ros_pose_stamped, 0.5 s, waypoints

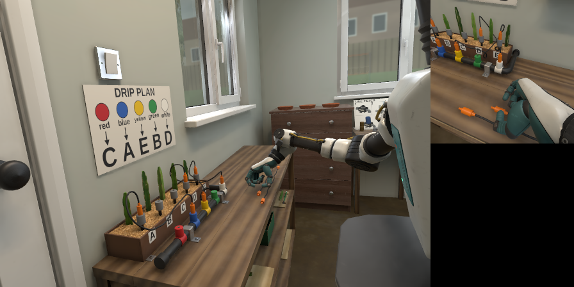R 516 -495 26, -6 49 -87, 99 13 0, 14, tips 17 27 106, 17 67 108, 7 44 74, -10 40 66, -22 39 59. Base. Camera 176 447 409, 48 -86 -18, -88 -47 -8
pose: {position: {x: 0.5158, y: -0.4953, z: 0.0263}, orientation: {x: -0.638, y: -0.726, z: -0.171, w: 0.192}}
gripper: {position: 0.0136}
thumb: {thumb_x: 0.0174, thumb_y: 0.0271, thumb_z: 0.1062}
index: {index_x: 0.0175, index_y: 0.0675, index_z: 0.1077}
middle: {middle_x: 0.0067, middle_y: 0.0438, middle_z: 0.0742}
ring: {ring_x: -0.0097, ring_y: 0.0402, ring_z: 0.0657}
little: {little_x: -0.0215, little_y: 0.0394, little_z: 0.0595}
base: {forward: 0.0000, left: 0.0000, turn_left: 0.000}

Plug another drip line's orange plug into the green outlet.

pose: {position: {x: 0.5157, y: -0.4948, z: 0.0179}, orientation: {x: -0.638, y: -0.728, z: -0.163, w: 0.190}}
thumb: {thumb_x: 0.0173, thumb_y: 0.0272, thumb_z: 0.1062}
index: {index_x: 0.0175, index_y: 0.0674, index_z: 0.1077}
middle: {middle_x: 0.0067, middle_y: 0.0438, middle_z: 0.0743}
ring: {ring_x: -0.0098, ring_y: 0.0404, ring_z: 0.0654}
little: {little_x: -0.0214, little_y: 0.0394, little_z: 0.0596}
base: {forward: 0.0000, left: -0.0001, turn_left: 0.000}
